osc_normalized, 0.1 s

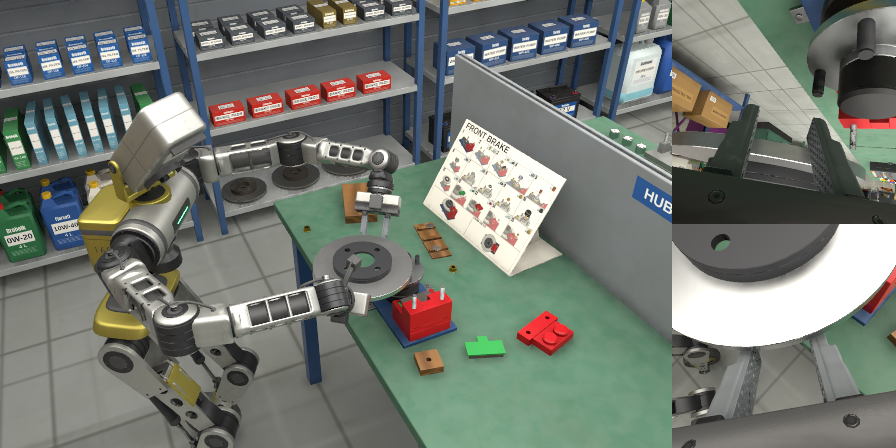R 550 -179 178, 8 69 -72, 99 -12 -1, 40. L 579 60 177, -9 -68 -73, 99 -11 -1, 41. Base. Camera 704 -1220 1149, -14 80 -58, 99 13 -5

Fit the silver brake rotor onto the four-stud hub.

[0.000, 0.000, 0.000, 0.000, 0.000, 0.000, 0.27, 0.000, 0.000, 0.000, 0.000, 0.000, 0.000, 0.27, 0.013, 0.000, -0.008]
